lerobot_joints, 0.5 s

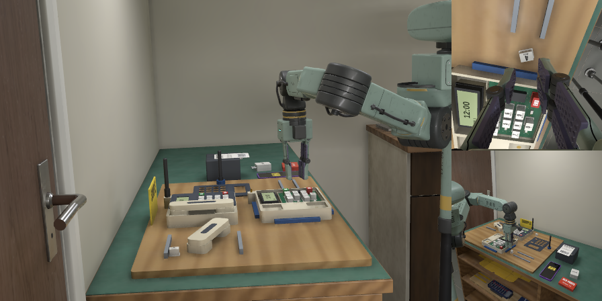R joints -48 108 77 133 68 87 -8, 533 -129 82, 0 0 -100, -98 -19 0, 28. Torso joints 596. Base. Camera 745 1412 436, -1 -98 -18, -100 2 -5
{"j1.pos": -47.7, "j2.pos": 108.3, "j3.pos": 76.8, "j4.pos": 132.9, "j5.pos": 67.7, "j6.pos": 87.0, "j7.pos": -7.8, "grip.pos": 23, "t1.pos": 595.8, "forward.pos": 0.0, "left.pos": 0.0, "turn_left.pos": 0.0}

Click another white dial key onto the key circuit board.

{"j1.pos": -45.3, "j2.pos": 109.0, "j3.pos": 79.0, "j4.pos": 131.9, "j5.pos": 68.5, "j6.pos": 85.3, "j7.pos": -20.0, "grip.pos": 23, "t1.pos": 594.9, "forward.pos": 0.0, "left.pos": 0.0, "turn_left.pos": 0.0}
